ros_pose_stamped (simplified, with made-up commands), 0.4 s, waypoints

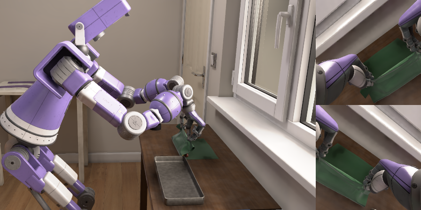R 588 -71 83, -25 0 -97, 97 -1 -25, 0, tips 16 40 125, 24 51 126, 7 45 124, -11 43 56. L 589 99 83, -25 0 -97, -97 1 25, 0, tips 15 -37 126, 24 -48 125, 8 -48 126, -10 -43 56. Base. Camera 271 -1420 584, 12 96 -25, 99 -11 3
right_pose: {position: {x: 0.5880, y: -0.0710, z: 0.0830}, orientation: {x: -0.704, y: -0.699, z: 0.088, w: 0.089}}
right_gripper: {position: 0.0000}
right_thumb: {thumb_x: 0.0159, thumb_y: 0.0405, thumb_z: 0.1245}
right_index: {index_x: 0.0239, index_y: 0.0510, index_z: 0.1257}
right_middle: {middle_x: 0.0070, middle_y: 0.0446, middle_z: 0.1244}
right_ring: {ring_x: -0.0107, ring_y: 0.0427, ring_z: 0.0557}
left_pose: {position: {x: 0.5892, y: 0.0993, z: 0.0828}, orientation: {x: 0.698, y: -0.704, z: -0.091, w: 0.089}}
left_gripper: {position: 0.0000}
left_thumb: {thumb_x: 0.0155, thumb_y: -0.0369, thumb_z: 0.1257}
left_index: {index_x: 0.0244, index_y: -0.0477, index_z: 0.1249}
left_middle: {middle_x: 0.0079, middle_y: -0.0480, middle_z: 0.1263}
left_ring: {ring_x: -0.0101, ring_y: -0.0427, ring_z: 0.0557}
base: {forward: 0.0000, left: 0.0000, turn_left: 0.000}

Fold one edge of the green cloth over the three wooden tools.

right_pose: {position: {x: 0.6036, y: -0.0720, z: 0.0503}, orientation: {x: -0.698, y: -0.694, z: 0.126, w: 0.126}}
right_thumb: {thumb_x: 0.0173, thumb_y: 0.0577, thumb_z: 0.1181}
right_index: {index_x: 0.0211, index_y: 0.0418, index_z: 0.1220}
right_middle: {middle_x: 0.0053, middle_y: 0.0385, middle_z: 0.1206}
right_ring: {ring_x: -0.0108, ring_y: 0.0428, ring_z: 0.0556}
left_pose: {position: {x: 0.6046, y: 0.0993, z: 0.0502}, orientation: {x: 0.692, y: -0.698, z: -0.130, w: 0.129}}
left_thumb: {thumb_x: 0.0171, thumb_y: -0.0601, thumb_z: 0.1169}
left_index: {index_x: 0.0206, index_y: -0.0383, index_z: 0.1211}
left_middle: {middle_x: 0.0046, middle_y: -0.0378, middle_z: 0.1204}
left_ring: {ring_x: -0.0100, ring_y: -0.0424, ring_z: 0.0561}
